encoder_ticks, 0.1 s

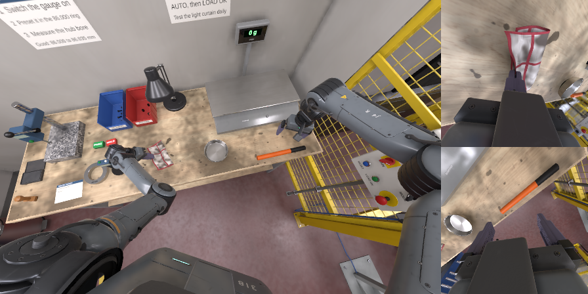R joints 96 21 -121 66 -66 16 137, 604 -216 268, 0 0 -100, 0 -100 0, 94. L joints 22 -7 77 80 -1 -94 -31, 357 495 45, 29 -34 -89, 59 -67 45, 2. Torso joints 695. Base. Camera 214 15 902, 35 10 -93, 27 -96 0
3137,2292,677,2798,1300,2232,3601,94,2293,1974,2921,2958,2037,981,1697,2,695,0,0,2048

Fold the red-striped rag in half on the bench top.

3137,2292,677,2797,1299,2232,3601,94,2296,1988,2942,2920,2030,1002,1683,0,695,0,0,2048
